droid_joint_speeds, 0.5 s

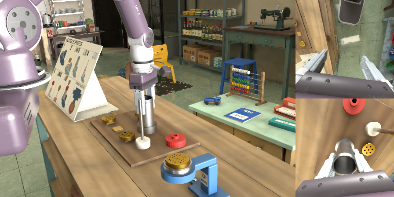R joints 46 47 21 85 0 27 -93, 362 -498 930, 0 0 -100, -73 68 0, 50. L joints -38 22 -12 114 0 55 38, 348 -39 1193, 0 0 -100, 0 100 0, 94. Torso joints 823. Base. Camera -552 -321 1287, 92 -19 -33, -22 -97 -6

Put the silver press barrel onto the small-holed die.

[0.23, -0.34, 0.01, 0.26, 0.01, 0.06, -0.28, 0.57, 0.00, -0.01, 0.00, 0.01, 0.00, 0.00, 0.00, 0.00, 0.000, 0.000, 0.000, 0.000]
